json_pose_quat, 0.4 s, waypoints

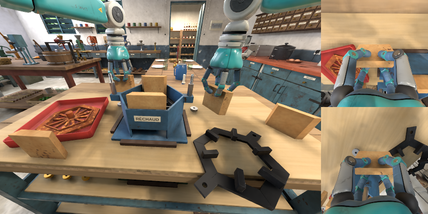R 508 -142 130, 0 0 -100, -97 24 0, 25, tips 0 -20 120, 20 0 121, 0 19 121, -18 0 120. L 617 223 130, 0 1 -100, 74 -67 -1, 25, tips 0 20 121, 20 0 121, 0 -19 121, -18 0 121. Base. Head 6 32. Camera 166 9 272, 85 8 -53, 10 -100 0
{"right": {"position": [0.508, -0.142, 0.130], "rotation": [0.000, 0.616, -0.788, 0.000], "gripper": 0.025, "thumb": [0.000, -0.020, 0.120], "index": [0.020, 0.000, 0.121], "middle": [0.000, 0.019, 0.121], "ring": [-0.018, 0.000, 0.120]}, "left": {"position": [0.617, 0.223, 0.130], "rotation": [0.005, -0.914, -0.406, -0.001], "gripper": 0.025, "thumb": [0.000, 0.020, 0.121], "index": [0.020, 0.000, 0.121], "middle": [0.000, -0.019, 0.121], "ring": [-0.018, 0.000, 0.121]}, "base": [0.000, 0.000, 0.000], "head": [0.100, 0.551]}

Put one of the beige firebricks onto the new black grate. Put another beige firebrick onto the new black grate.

{"right": {"position": [0.501, -0.125, 0.217], "rotation": [0.000, 0.471, -0.882, 0.001], "gripper": 0.011, "thumb": [0.000, -0.003, 0.111], "index": [-0.008, 0.001, 0.103], "middle": [0.001, -0.007, 0.104], "ring": [0.007, 0.001, 0.104]}, "left": {"position": [0.584, 0.198, 0.212], "rotation": [0.005, -0.804, -0.595, -0.001], "gripper": 0.010, "thumb": [0.000, 0.003, 0.112], "index": [-0.009, -0.001, 0.102], "middle": [0.001, 0.009, 0.102], "ring": [0.008, -0.001, 0.104]}}
